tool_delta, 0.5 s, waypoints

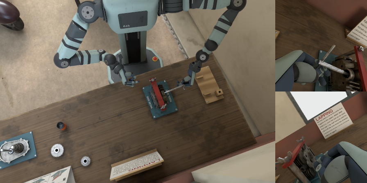R -27 1234 457, 97 17 -16, -16 1 -99, 0, tips 17 37 67, 15 40 104, 5 37 62, -8 34 55. L 194 1222 428, -91 28 -29, -41 -61 68, 0, tips 12 -52 97, 18 -35 103, 4 -24 94, -9 -37 46. Base. Camera 1335, -2 95 31, 100 2 0

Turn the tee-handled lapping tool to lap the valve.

R499500500500500500500t500500500i500499500m500500500r500500500 L511508495500502367500t506481485i496514491m500501500r500500501 B500500500
